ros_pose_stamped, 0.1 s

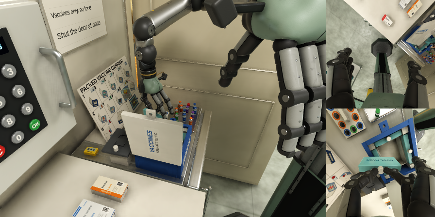R 428 -411 206, -6 9 -99, -57 82 11, 10, tips 0 -14 144, 23 78 145, 0 13 146, -23 78 145. L 407 61 526, 0 0 -100, 0 -100 0, 126, tips 0 76 145, 23 -74 147, 0 -74 147, -23 -74 147. Base. Camera 595 230 665, -26 -78 -57, -95 31 1
right_pose: {position: {x: 0.4275, y: -0.4114, z: 0.2060}, orientation: {x: 0.299, y: -0.953, z: -0.054, w: 0.016}}
right_gripper: {position: 0.0099}
right_thumb: {thumb_x: 0.0000, thumb_y: -0.0143, thumb_z: 0.1439}
right_index: {index_x: 0.0230, index_y: 0.0778, index_z: 0.1448}
right_middle: {middle_x: 0.0000, middle_y: 0.0134, middle_z: 0.1461}
right_ring: {ring_x: -0.0230, ring_y: 0.0778, ring_z: 0.1449}
left_pose: {position: {x: 0.4066, y: 0.0606, z: 0.5263}, orientation: {x: -1.000, y: 0.000, z: 0.001, w: 0.001}}
left_gripper: {position: 0.1261}
left_thumb: {thumb_x: 0.0000, thumb_y: 0.0757, thumb_z: 0.1449}
left_index: {index_x: 0.0230, index_y: -0.0741, index_z: 0.1465}
left_middle: {middle_x: 0.0000, middle_y: -0.0741, middle_z: 0.1465}
left_ring: {ring_x: -0.0230, ring_y: -0.0741, ring_z: 0.1465}
base: {forward: 0.0000, left: 0.0000, turn_left: 0.000}

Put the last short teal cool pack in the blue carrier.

right_pose: {position: {x: 0.4333, y: -0.3523, z: 0.2112}, orientation: {x: 0.393, y: -0.917, z: -0.058, w: 0.022}}
right_gripper: {position: 0.0000}
right_thumb: {thumb_x: 0.0000, thumb_y: -0.0022, thumb_z: 0.1388}
right_index: {index_x: 0.0230, index_y: 0.0785, index_z: 0.1449}
right_middle: {middle_x: 0.0000, middle_y: -0.0077, middle_z: 0.1364}
right_ring: {ring_x: -0.0230, ring_y: 0.0774, ring_z: 0.1451}
left_pose: {position: {x: 0.4066, y: 0.0609, z: 0.5263}, orientation: {x: -1.000, y: 0.000, z: 0.001, w: 0.000}}
base: {forward: 0.0000, left: 0.0001, turn_left: 0.000}
